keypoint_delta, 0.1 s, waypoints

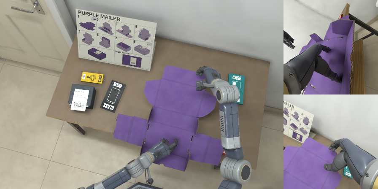R 249 1206 465, -33 94 6, 15 -1 99, 57, tips 15 11 125, 23 83 125, 6 83 125, -10 40 66, -21 39 60. L 109 1480 218, 20 82 54, -90 37 -22, 96, tips 15 14 122, 23 -106 124, 6 -108 125, -10 -40 66, -22 -39 60. Base. Camera 2279, -1 95 32, 100 1 0

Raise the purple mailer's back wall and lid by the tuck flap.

R502494518496501502508501508t500500500i500500500r500500499l500500500 L496513497510491517499489507t500497501i500500500m501502501r500500499l500500500 B500500500
